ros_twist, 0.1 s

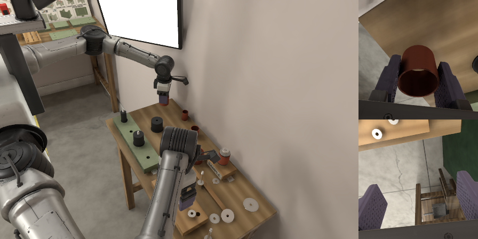R 350 -390 249, 0 0 -100, 0 -100 0, 94. L 627 157 75, 0 0 -100, -62 -79 0, 45. Base. Camera 131 -699 842, 42 61 -67, 85 -53 6

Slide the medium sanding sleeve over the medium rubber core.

right_twist: {linear: {x: 0.000, y: 0.000, z: 0.000}, angular: {x: 0.00, y: 0.00, z: 0.00}}
right_gripper: {position: 0.094}
left_twist: {linear: {x: -0.123, y: -0.102, z: 0.170}, angular: {x: 0.00, y: 0.00, z: 0.00}}
left_gripper: {position: 0.044}
cmd_vel: {linear: {x: 0.000, y: 0.000}, angular: {z: 0.00}}
